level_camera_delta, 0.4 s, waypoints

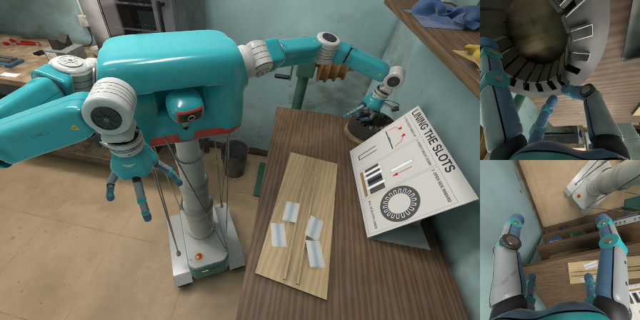R -197 421 321, 0 100 0, 95 0 31, 126, tips 0 -73 123, 72 0 123, 0 72 123, -72 0 123. L 570 601 890, -17 97 16, 27 20 -94, 12, tips 0 11 122, 97 0 108, 0 -14 123, -97 0 108. Base. Camera 1605, 2 71 71, 100 -3 0

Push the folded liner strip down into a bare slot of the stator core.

R501500500500500500500t500500500i500500500m500500500r500500500 L498495501500500500505t500504502i500500500r500500500 B500500500
